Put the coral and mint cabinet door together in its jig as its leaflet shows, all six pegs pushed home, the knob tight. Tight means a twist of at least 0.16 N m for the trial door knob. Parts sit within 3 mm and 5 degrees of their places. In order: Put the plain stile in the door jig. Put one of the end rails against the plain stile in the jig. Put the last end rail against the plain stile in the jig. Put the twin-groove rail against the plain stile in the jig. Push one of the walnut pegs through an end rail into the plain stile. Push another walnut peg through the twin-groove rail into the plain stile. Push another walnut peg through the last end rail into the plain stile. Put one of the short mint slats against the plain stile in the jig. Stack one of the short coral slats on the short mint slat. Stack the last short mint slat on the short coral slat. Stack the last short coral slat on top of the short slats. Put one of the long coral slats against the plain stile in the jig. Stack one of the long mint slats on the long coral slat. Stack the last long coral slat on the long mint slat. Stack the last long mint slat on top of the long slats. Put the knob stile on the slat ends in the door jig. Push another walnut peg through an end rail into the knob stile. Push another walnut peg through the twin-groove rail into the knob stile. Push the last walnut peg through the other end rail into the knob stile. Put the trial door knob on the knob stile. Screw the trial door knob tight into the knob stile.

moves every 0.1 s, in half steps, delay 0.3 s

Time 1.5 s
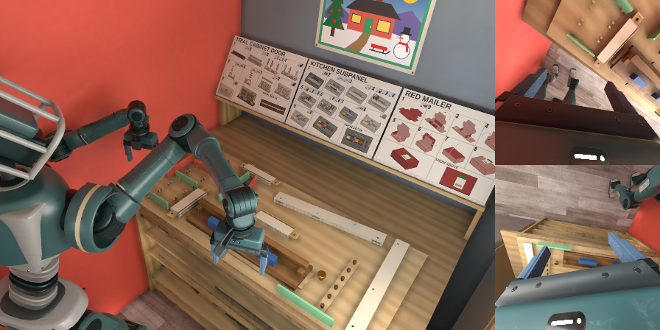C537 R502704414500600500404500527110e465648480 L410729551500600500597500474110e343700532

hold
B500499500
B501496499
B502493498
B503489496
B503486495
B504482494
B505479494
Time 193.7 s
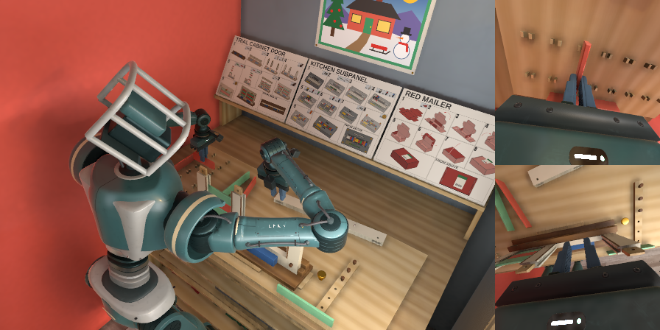C537 R533719499515597519578500438024e555678421 L458767613500600500438500421007e394701577

hold
L512480468e491488502
L523460436e486476504
L531446417
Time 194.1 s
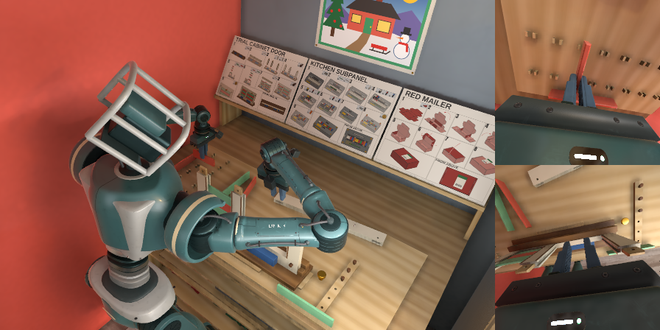C537 R533719499515597519578500438024e555678421 L458766613499600500438500421007e394701577

L530446413
L532442414
L533444412
L533442410
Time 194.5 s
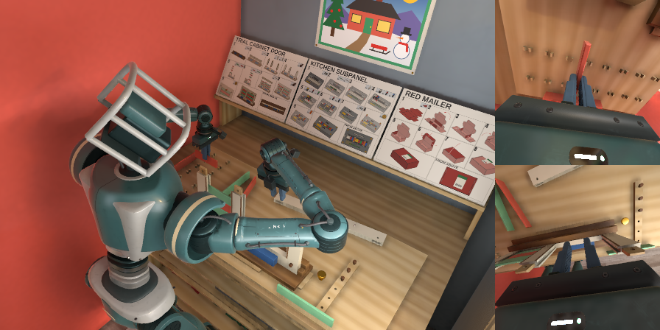C537 R533719499515597519578500438024e555678421 L464755595500600501438500421007e392696577

L533444412498502499500
L533442412
L533444412e540470498
L533442410
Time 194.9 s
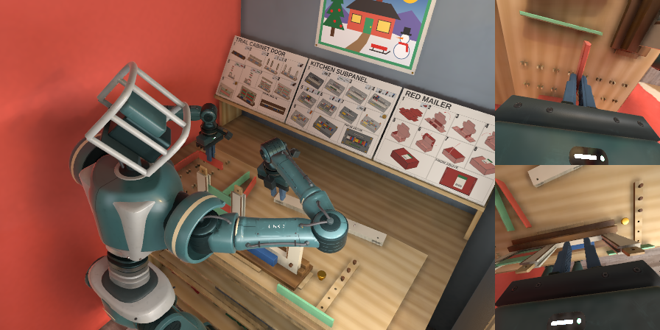C537 R533719499515597519578500438024e555678421 L471744579500600501438501422007e396692578

L533444410
L533444412
L532444414
L532444414
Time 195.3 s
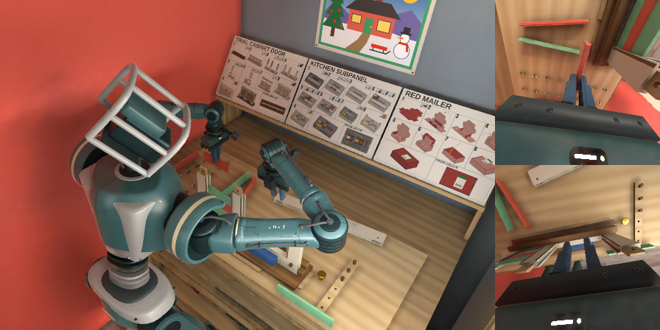C537 R533719499515597519578500438024e555679421 L477731559500600501438501422007e405686576

L532446414
L529448419e556456473
L525456430e544444473
L514474460e524460482
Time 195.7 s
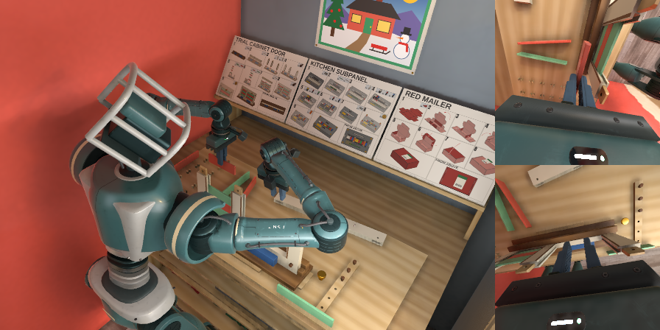C537 R533719499515597519578500438024e555679421 L485718539500600501438501422007e418680572

L506492487e506484493
Le500500500
hold
hold
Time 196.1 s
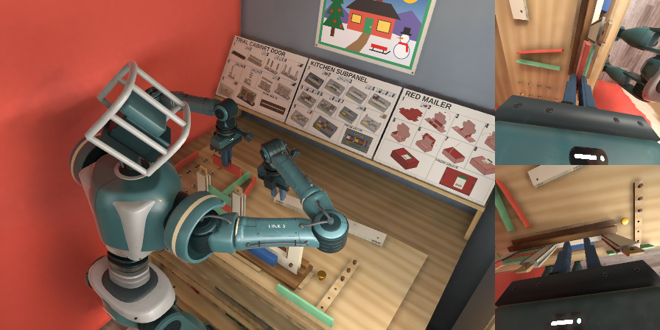C537 R533720499515597519578500438024e555678421 L488713531500600501438501422007e424672568

L483504480
L467508463499500502500
L471518466
L485530481
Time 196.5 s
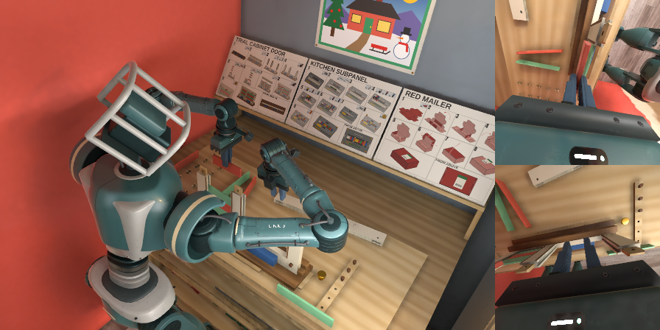C537 R533719499515597519578500438024e555678421 L486714530500600500438500422007e424672568

L494536492
L498534499
L500528500
L500522500
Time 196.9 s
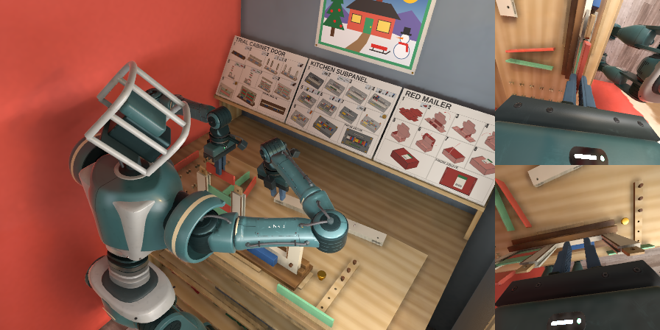C537 R533719499515597519578500438024e555678421 L482719525499600500438500422007e423675569

L500520500
L500518500
L500510500
hold
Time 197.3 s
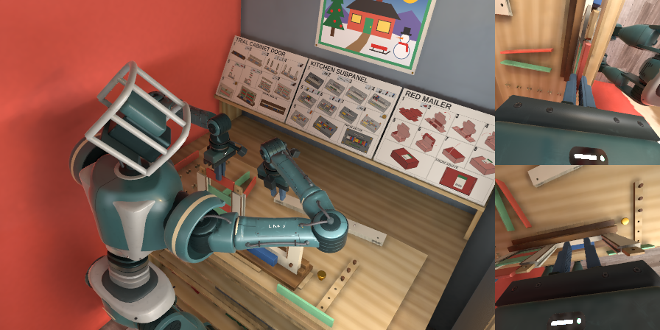C537 R533719499515597519578500438024e555678421 L482725525499600500438500422007e423678570

hold
hold
L500518500
L500532500e500508500
L500530500
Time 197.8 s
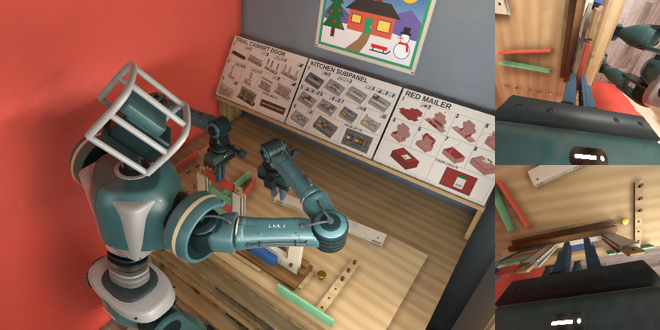C537 R533719499515597519578500438024e555678421 L482726525499600500438500422007e423679570

L500518500
L500514500
L499512502
L500508500
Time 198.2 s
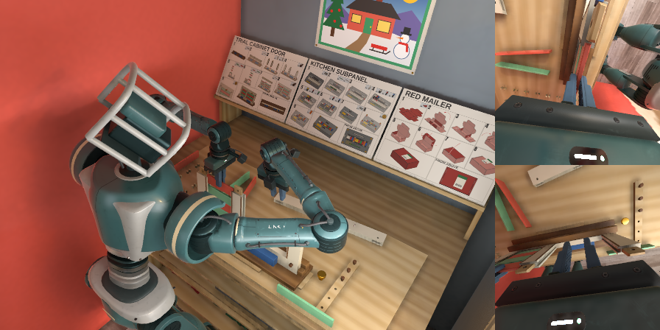C537 R533719499515597519578500438024e555679421 L482732525499600500438500422007e423681570

hold
hold
hold
L500502500500500500511
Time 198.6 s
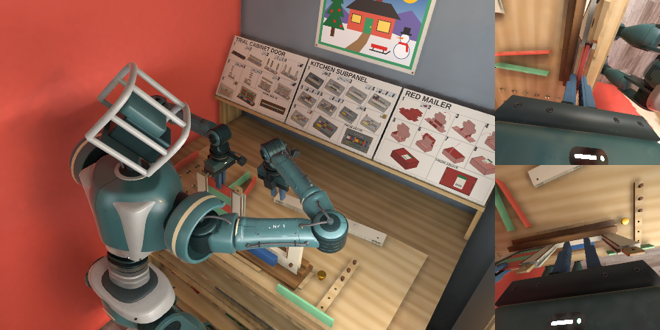C537 R533719499515597519578500438024e555679421 L482733525499600500438500422007e423682570

hold
L500500500
hold
L498480501
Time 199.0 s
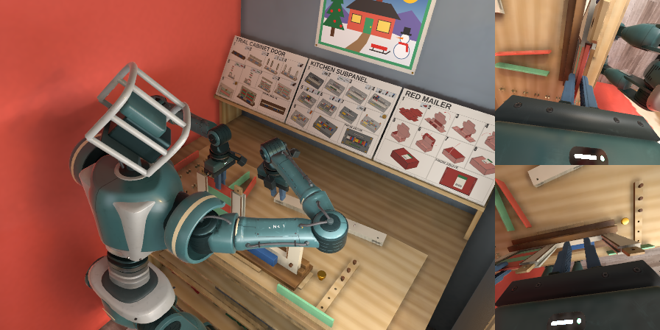C537 R533719499515597519578500438024e555679421 L482733525499600500438500422018e423682570

L495448503
L478428510
L450430520
L429438529
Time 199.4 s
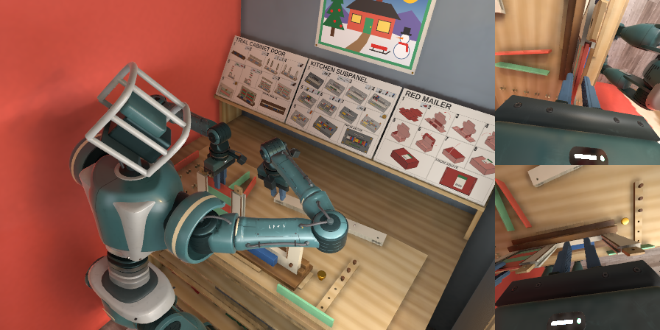C537 R533719499515597519578500438024e555679421 L481726525500600500438500422018e423679570

L421440533
L421440533e416470516
L423442533e410454506
L426446532e412458501
